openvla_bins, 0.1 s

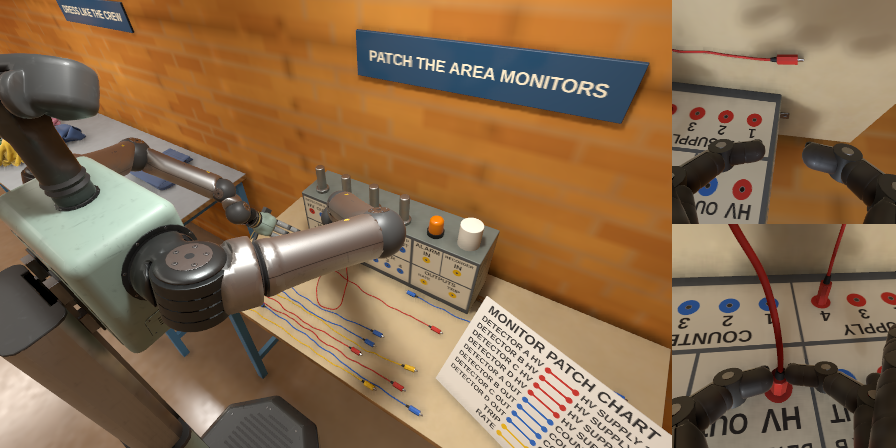R 66 47 1270, 30 28 91, -86 -33 39, 8, tips 0 -17 128, 23 87 142, 0 8 132, -23 77 145. L -201 27 1355, 44 27 85, -80 -31 51, 26, tips 0 23 129, 23 -103 129, 0 -21 130, -23 -103 129. Base. Camera 1071, -9 -73 -68

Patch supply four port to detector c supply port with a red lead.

127 130 128 128 128 128 0 128 121 133 128 127 129 128 140 138 128 128 128 129 128 128 128 129 129 54 128 128 128 128 128 128 128 128 128 128 128 128 128 128 128
